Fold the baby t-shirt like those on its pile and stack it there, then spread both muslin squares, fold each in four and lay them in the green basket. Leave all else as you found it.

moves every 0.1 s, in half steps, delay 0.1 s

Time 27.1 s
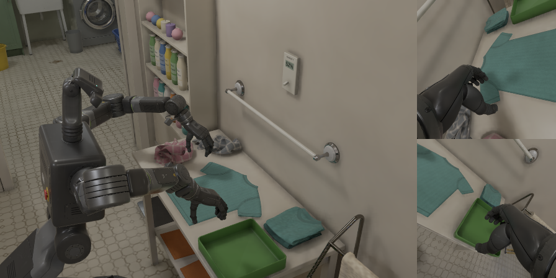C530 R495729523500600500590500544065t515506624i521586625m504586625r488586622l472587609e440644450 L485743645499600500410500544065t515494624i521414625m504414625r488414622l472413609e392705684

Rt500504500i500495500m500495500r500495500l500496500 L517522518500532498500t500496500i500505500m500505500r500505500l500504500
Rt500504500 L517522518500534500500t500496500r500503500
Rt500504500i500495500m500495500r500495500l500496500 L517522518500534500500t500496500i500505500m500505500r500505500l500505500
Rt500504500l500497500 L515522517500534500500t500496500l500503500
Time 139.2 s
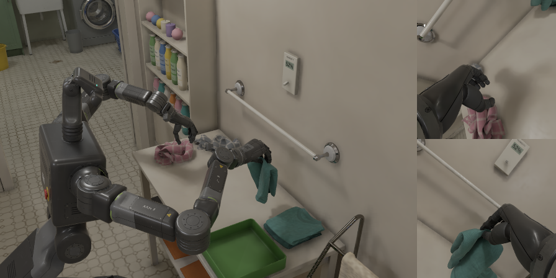C530 R545712582550577540560436547000t510537625i521548625m504553627r487549623l472549609e486701475 L470734653500600500404500473036t515479624i521428625m504427625r487427622l473425610e379685688

hold
hold
hold
hold
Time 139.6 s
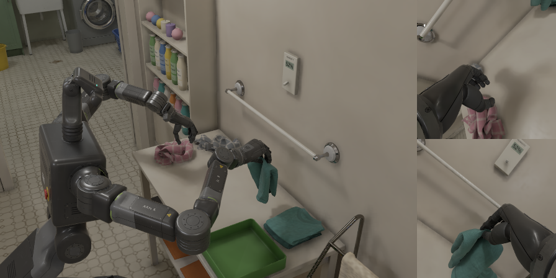C530 R545712582550577540560436547000t510537625i521548625m504553627r487549623l472549609e486701475 L470734653500600500404500473036t515479624i521428625m504427625r487427622l473425610e379685688

hold
hold
hold
hold
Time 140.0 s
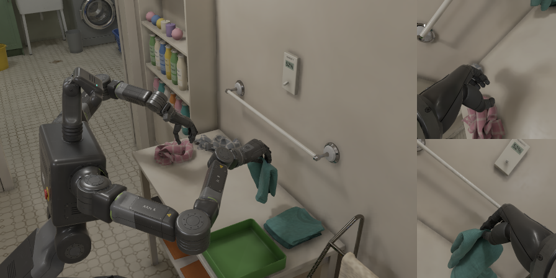C530 R545712582550577540560436547000t510537625i521548625m504553627r487549623l472549609e486701475 L470734653500600500404500473036t515479624i521428625m504427625r487427622l473425610e379685688

hold
hold
hold
hold
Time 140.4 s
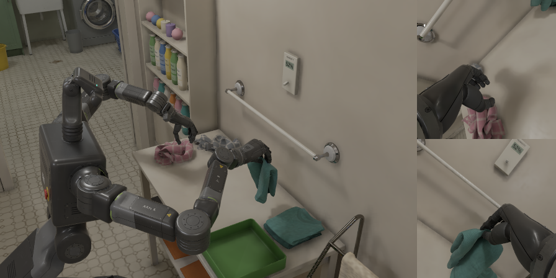C530 R545712582550577540560436547000t510537625i521548625m504553627r487549623l472549609e486701475 L470734653500600500404500473036t515479624i521428625m504427625r487427622l473425610e379685688

hold
hold
hold
hold
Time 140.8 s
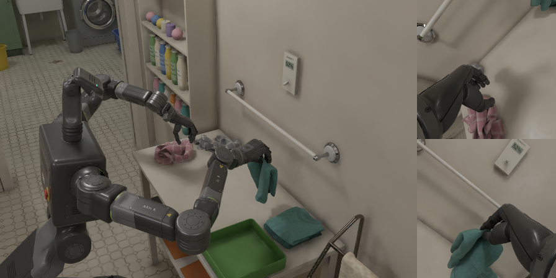C530 R545712582550577540560436547000t510537625i521548625m504553627r487549623l472549609e486701475 L470734653500600500404500473036t515479624i521428625m504427625r487427622l473425610e379685688

hold
hold
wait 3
R519498486504502493500
R543498470509504486500
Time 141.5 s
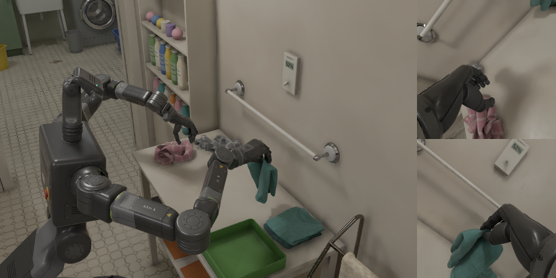C530 R545712582551576540560435547000t510537625i521548625m504553627r487549623l472549609e485702474 L470734653500600500404500473036t515479624i521428625m504427625r487427622l473425610e379685688

R555498462514504482500
R552498464514504482500
R548498467514504482500
R547498469514504480500
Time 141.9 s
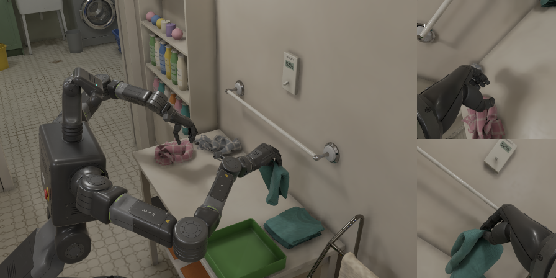C530 R555712576559568544554426540000t510537625i521548625m504553627r487549623l472549609e483706472 L471734653500600500404500473036t515479624i521428625m504427625r487427622l473425610e379685688

R545500469514504480500
R541500470512504482500e491540502
R539500467509504486500
R540498465506502489500
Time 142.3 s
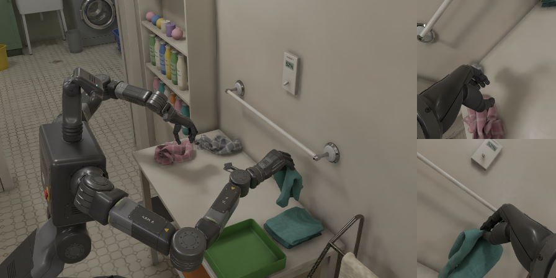C530 R565712569568555548545416532000t510537624i521548625m504554627r487549623l472549609e481715471 L471734653500600500404500473036t515479624i521428625m504427625r487427622l473425610e379685688

R540498465506502493500
R538498465506502493500
R533500468506504493500
R532502472506504491500
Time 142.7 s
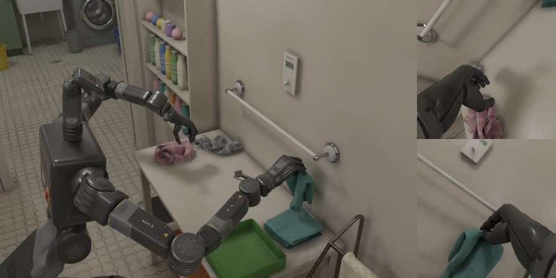C530 R574712562572549549540413528000t510537624i521548625m504554627r487549623l472549609e480720472 L470734653500600500404500473036t515479624i521428625m504427625r487427622l473425610e379685689

R528500481506502491500
R525504489504502493500
R523502497
R522504504502502498500
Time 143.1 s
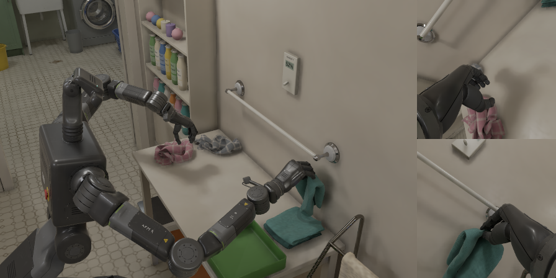C530 R580713558575543550536410524000t510537624i521548625m504554627r487549623l472549609e479727476 L471734653500600500404500473036t515479624i521428625m504427625r487427622l473425610e379685689

R521506508
R518510510
R515510507
R508512502
